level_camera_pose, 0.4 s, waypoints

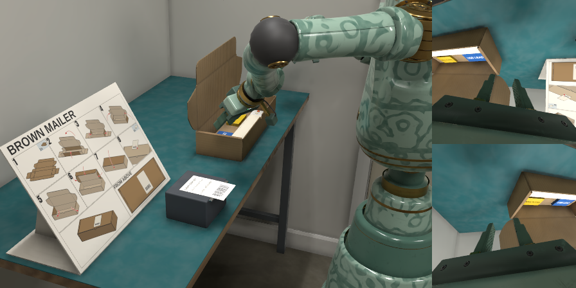R 208 543 1745, -66 75 -4, 6 0 -100, 41. L 26 541 1265, -46 76 46, -71 -1 -70, 39. Base. Camera 688, 0 43 90, 100 -1 0
R552636686434575496506500400041 L507635566454576546429499430039 B500500500

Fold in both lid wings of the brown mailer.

R532632700421561499500499400041 L482632567441562552434501425039
